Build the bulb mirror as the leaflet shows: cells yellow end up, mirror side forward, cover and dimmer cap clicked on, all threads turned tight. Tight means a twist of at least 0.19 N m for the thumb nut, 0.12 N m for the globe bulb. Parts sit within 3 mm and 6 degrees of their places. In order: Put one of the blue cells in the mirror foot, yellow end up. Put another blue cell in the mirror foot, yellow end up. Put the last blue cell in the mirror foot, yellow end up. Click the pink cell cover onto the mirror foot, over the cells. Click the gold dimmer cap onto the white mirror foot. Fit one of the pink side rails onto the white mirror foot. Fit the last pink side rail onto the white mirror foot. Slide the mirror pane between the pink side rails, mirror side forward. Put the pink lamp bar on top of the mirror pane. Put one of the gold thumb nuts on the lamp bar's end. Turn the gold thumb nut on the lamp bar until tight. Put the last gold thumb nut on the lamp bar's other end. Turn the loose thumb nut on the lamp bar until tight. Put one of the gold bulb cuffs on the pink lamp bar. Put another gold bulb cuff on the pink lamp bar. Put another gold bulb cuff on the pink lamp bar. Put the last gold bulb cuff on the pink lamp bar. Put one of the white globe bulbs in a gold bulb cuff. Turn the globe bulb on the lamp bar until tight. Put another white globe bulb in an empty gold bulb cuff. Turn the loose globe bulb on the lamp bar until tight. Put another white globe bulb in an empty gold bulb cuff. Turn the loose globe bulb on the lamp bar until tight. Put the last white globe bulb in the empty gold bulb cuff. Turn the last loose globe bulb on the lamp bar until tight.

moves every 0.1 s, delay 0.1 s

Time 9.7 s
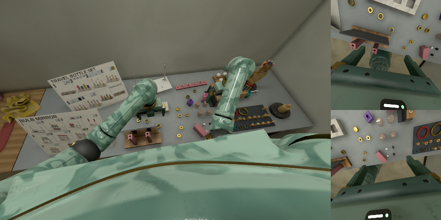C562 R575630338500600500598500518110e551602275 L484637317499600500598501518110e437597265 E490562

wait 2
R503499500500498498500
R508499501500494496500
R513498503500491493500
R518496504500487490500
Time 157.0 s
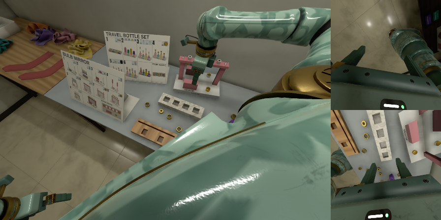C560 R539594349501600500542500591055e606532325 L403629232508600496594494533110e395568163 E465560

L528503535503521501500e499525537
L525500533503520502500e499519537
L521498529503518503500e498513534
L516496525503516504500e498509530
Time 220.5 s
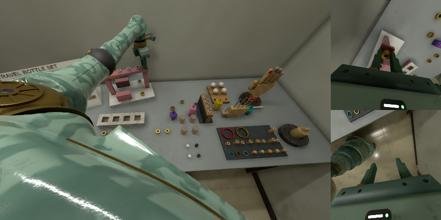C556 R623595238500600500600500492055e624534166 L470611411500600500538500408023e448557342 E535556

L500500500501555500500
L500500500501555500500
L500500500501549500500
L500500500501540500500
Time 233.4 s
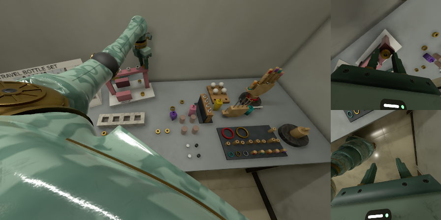C556 R623595238500600500600500492055e624534166 L470611410499600500580501440035e450560341 E535556

L500500499500443499500
L500500500500444499500
L500500500500444500500
L500499500500444500500e499499501
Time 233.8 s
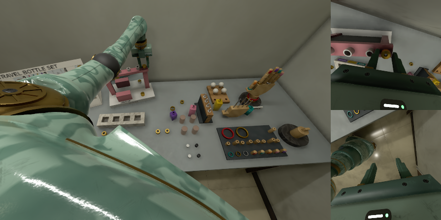C556 R623595238500600500600500492055e624534166 L470611410500600500598501520035e451560341 E535556

L500499500500444500500
L499499500500443500500
L500500500500445500500
L500500500501453500500
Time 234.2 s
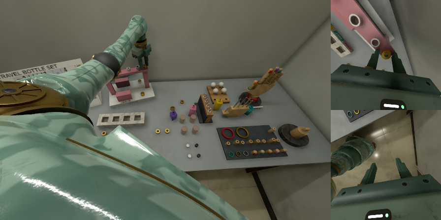C556 R623595238500600500600500492055e624534166 L470611410499600499549501587035e451560341 E535556

L500499500501464500500
L500500499500480500500
L500500499
hold
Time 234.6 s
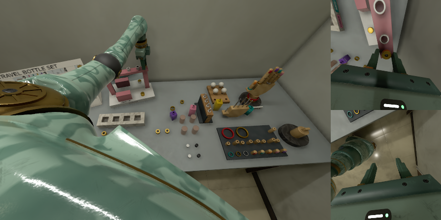C556 R623595238500600500600500492055e624534166 L470611410499600500507501600035e452561341 E535556

hold
L499499500500500500465
hold
L499500499500508500500
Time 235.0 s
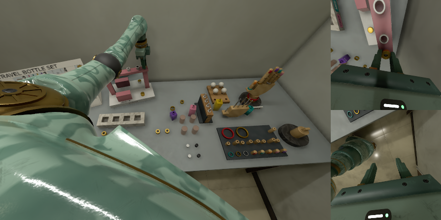C556 R623595238500600500600500492055e624534166 L470611410499600499507501600023e452560341 E535556

L499500499501521500500
L499500499500534500500
L500500500500544500500
L500500500500549500500
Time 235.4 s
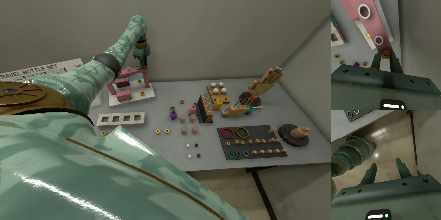C556 R623595238500600500600500492055e623534166 L470611411499600500543500590023e451561341 E535556

L500500500500550500500
L500500500500550500500
L500500500500550500500
L500500500500551501500
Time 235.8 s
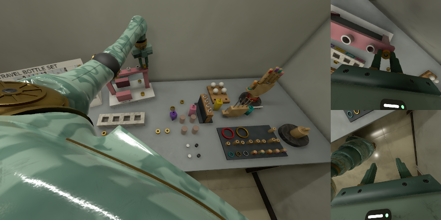C556 R623595238500600500600500492055e624534166 L470611411500600500593500536023e451560341 E535556

L500500500500551501500
L500500500500551500500
L500500500500551500500
L500500500500551500500
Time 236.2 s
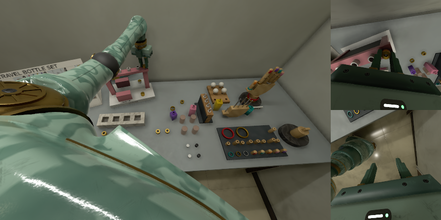C556 R623595238500600500600500492055e624534166 L470611411500600500592500461023e450560341 E535556

L501499500500550500500
L501499500500550501500
L501499500500551501500
L501499500500551500500
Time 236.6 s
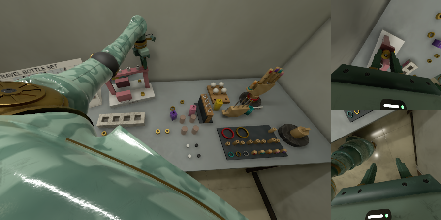C556 R623595238500600500600500492055e624534166 L470611410499600500539500408023e450559341 E535556

L501499500500550500500
L501499499500550500500
L501499499500551500500
L501499499500547500500
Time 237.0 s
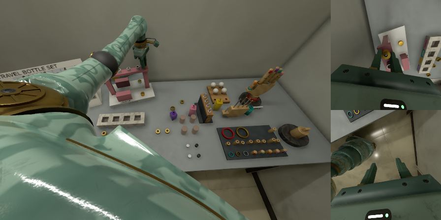C556 R623595238500600500600500492055e624534166 L470611410499600500465500406023e450559341 E535556

L500499499500539500500
L500499499500526500500
L500499499500512500500
hold
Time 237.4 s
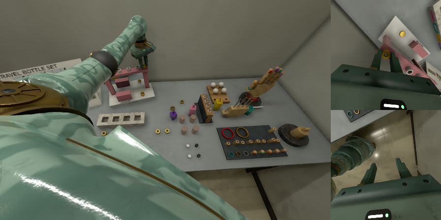C556 R623595238500600500600500492055e624534166 L470611411499600500425499434023e449559341 E535556

hold
L500499499500499500512
L500499499500496500500
L500499499500485500500
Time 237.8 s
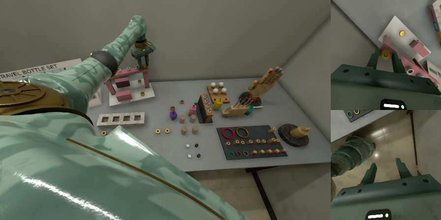C556 R623595238500600500600500492055e624534166 L470611411499600500424499435035e449559342 E535556

L500500499500472500500
L500500499500458500500
L499500499500448500500
L500500499500444500500
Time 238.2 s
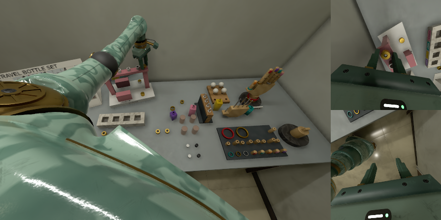C556 R623595238500600500600500492055e624534166 L470611410499600500465500406035e449559341 E535556

L500500500500444500500
L500499500500443500500
L500499500500443500500
L500500499500444500500
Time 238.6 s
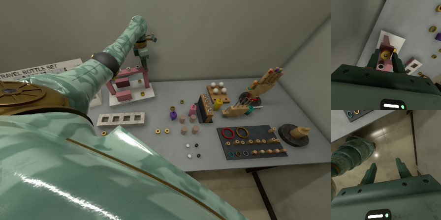C556 R623595238500600500600500492055e624534166 L470611410499600500547500412035e450560341 E535556

L500500499500444500500
L500499499500443500500
L500499500500444500500
L500500500501444500500
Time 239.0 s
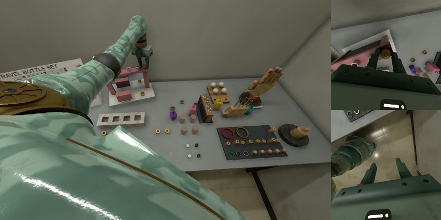C556 R623595238500600500600500492055e624534166 L470611410499600500597501477035e451560341 E535556

L500500500501443500500e499500500
L499500500500444500500
L499500500500444499500
L500500499500444499500
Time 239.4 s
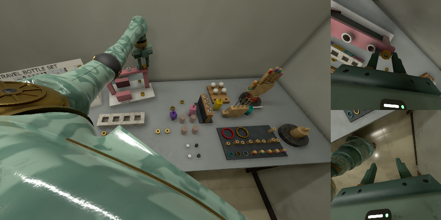C556 R623595238500600500600500492055e624534166 L470611411499600500581501558035e452560341 E535556

L500499500500445500500
L500499500500453500500
L500500500501464500500
L500500499500480500500
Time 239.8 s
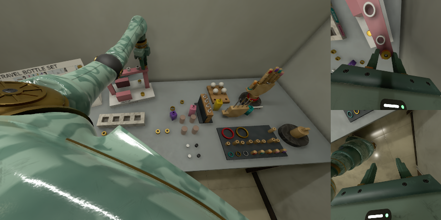C556 R623595238500600500600500492055e624534166 L470611411500600500519501598035e453561341 E535556

hold
hold
hold
L499500500501500500465
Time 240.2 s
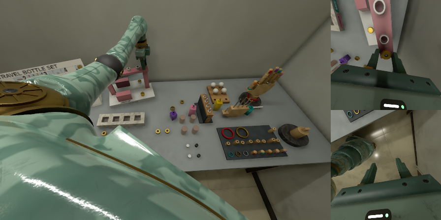C556 R623595238500600500600500492055e624534166 L470611410500600499508501600035e453561341 E535556

L499500500501501500500
L499500499500508501500
L499500499500521501500
L499500499500534500500
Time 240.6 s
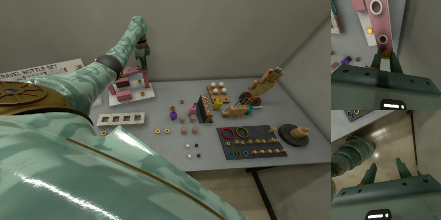C556 R623595238500600500600500492055e624534166 L470611410499600500517500599023e453562340 E535556

L499499500499543500500
L499499500499549500500
L500499500500551500500
L500499500500550500500
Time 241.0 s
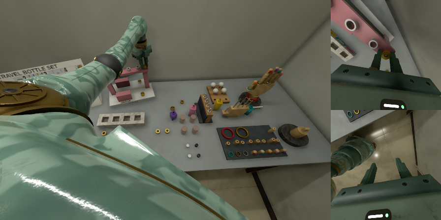C556 R623595238500600500600500492055e624534166 L470611411499600500574501567023e452561341 E535556

L499499500500550500500
L499499500500551500500
L500499500500551500500
L500499500500551500500
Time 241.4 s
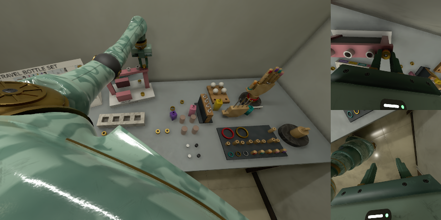C556 R623595238500600500600500492055e623534166 L470611411500600500600500497023e451561341 E535556

L500499500500550500500
L500499500500551501500
L500499500500551501500
L500499500500551500500
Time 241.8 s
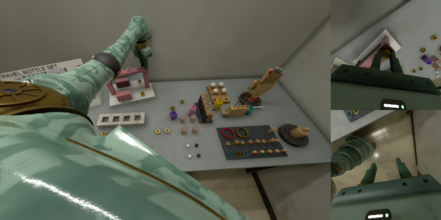C556 R623595238500600500600500492055e624534166 L470611410499600500570500429023e451560341 E535556

L500499500500551500500
L500499499500551500500
L500499499500550500500
L500499499500550500500
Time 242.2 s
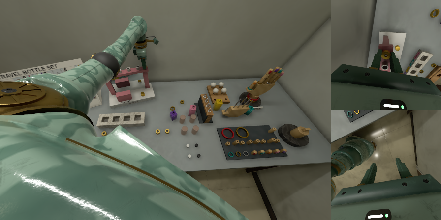C556 R623595238500600500600500492055e624534166 L470611410499600500501500400023e450560341 E535556

L500499499500551500500
L500499499500547500500
L500499499500539500500
L500499499500526501500
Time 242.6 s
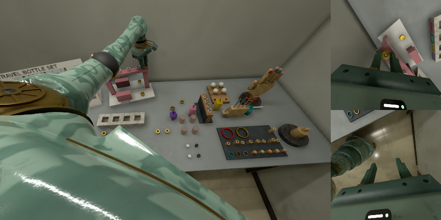C556 R623595238500600500600500492055e624534166 L470611411499600500435499424023e450559341 E535556

L500499499500512501500
hold
hold
L500499499500499500512
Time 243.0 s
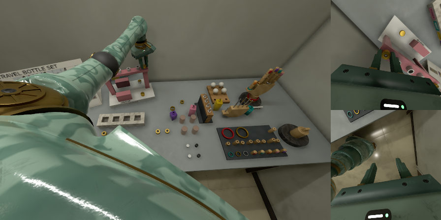C556 R623595238500600500600500492055e624534166 L470611411499600500423499436023e450559341 E535556

L500499499500497500500
L500499499500485500500
L500499500500471500500
L499500500500458500500
